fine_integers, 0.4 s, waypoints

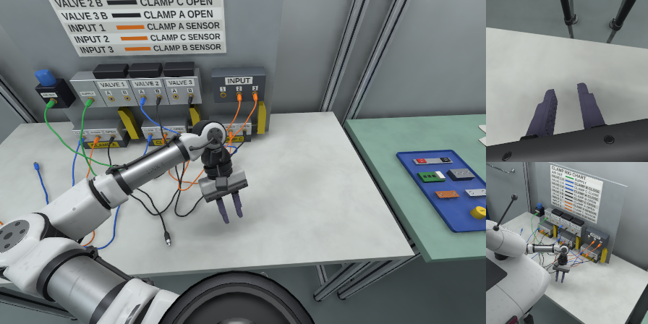R 534 2 75, -47 -19 -86, -38 93 0, 28. Base. Head -4 48. Camera 249 -6 602, 67 -5 -74, -7 -100 0
53412,248,7532,5036,-25712,1411,2844,0,0,0,-699,8378

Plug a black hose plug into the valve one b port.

53390,268,7549,5036,-25714,1419,2844,325,7340,19,-705,8371
